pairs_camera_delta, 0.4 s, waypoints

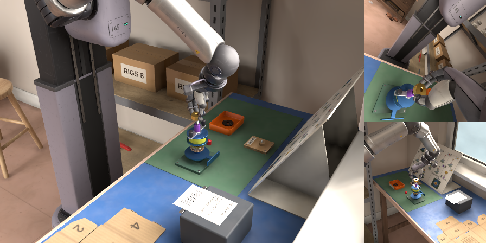R 39 -20 1024, 1 86 50, -40 -46 79, 23, tips 13 22 105, 20 58 106, 5 58 105, -9 36 47. Base. Camera 652, -1 -86 -51

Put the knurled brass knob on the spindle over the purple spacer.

position x=+0 y=+12 z=+7 grip=-15 thumb thumb_x=+1 thumb_y=+12 thumb_z=-3 index index_x=-1 index_y=-6 index_z=-1 middle middle_x=+0 middle_y=-6 middle_z=-2 ring ring_x=+0 ring_y=+0 ring_z=+0 | base forward=+0 left=+0 turn_left=+0.0
